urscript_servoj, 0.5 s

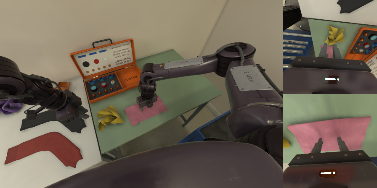R joints 86 36 -109 103 -69 -8 -33, 433 -141 31, 0 0 -100, 16 -99 0, 51. L joints 117 60 -112 129 -68 14 81, 391 162 202, 4 -25 -97, 98 18 0, 20. Torso joints 740. Base. Head -16 54. Camera 126 -19 640, 56 -16 -82, -27 -96 0
servoj([1.5067, 0.6300, -1.9109, 1.7951, -1.2094, -0.1375, -0.5821]) # right
rq_move(137) # right
servoj([2.0393, 1.0469, -1.9618, 2.2475, -1.1840, 0.2410, 1.4059]) # left
rq_move(209) # left
set_torso([0.740])
set_base([0.000, 0.000, 0.0000])
set_head([-0.2783, 0.9489])

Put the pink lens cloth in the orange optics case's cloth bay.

servoj([1.4832, 0.6177, -1.9335, 1.7684, -1.1748, -0.1529, -0.5994]) # right
set_base([0.000, 0.000, 0.0001])
set_head([-0.2796, 0.9489])
